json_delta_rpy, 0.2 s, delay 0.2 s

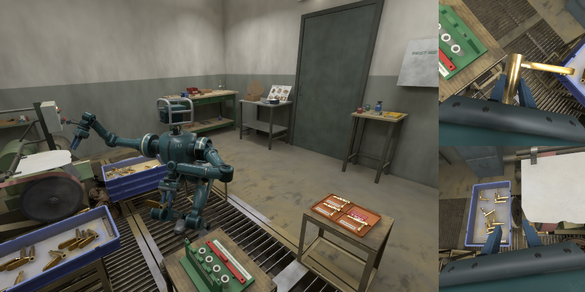R 370 -542 995, 57 -26 -78, -42 -91 -1, 44. L 451 135 743, 53 0 -84, 1 -100 1, 27. Base. Camera 1249 708 1437, -89 -28 -36, -29 96 -4

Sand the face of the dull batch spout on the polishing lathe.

{"left": {"grip": 0.00}, "base": {"forward": 1.9, "left": -34.5, "turn_left": -5.0}}
